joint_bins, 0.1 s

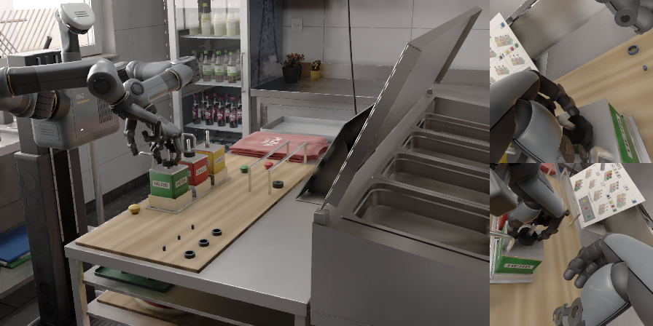R joints 82 100 -68 114 123 -61 -23, 528 -280 233, -2 -2 -100, 58 81 -3, 36, tips 17 21 124, 26 73 125, 6 73 125, -13 40 66. L joints 98 22 -81 103 64 -98 115, 507 -138 159, 0 1 -100, -96 -26 0, 21, tips 16 -20 123, 26 -72 125, 6 -44 75, -13 -40 66. Torso joints 633. Base. Camera 1389 -1451 649, -41 86 -31, 90 43 -2

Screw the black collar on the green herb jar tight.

128 128 128 128 128 128 128 97 128 128 128 128 128 128 128 128 128 128 128 128 128 129 128 129 127 129 126 55 129 126 128 128 126 128 128 128 128 128 128 128 128 128 128 128
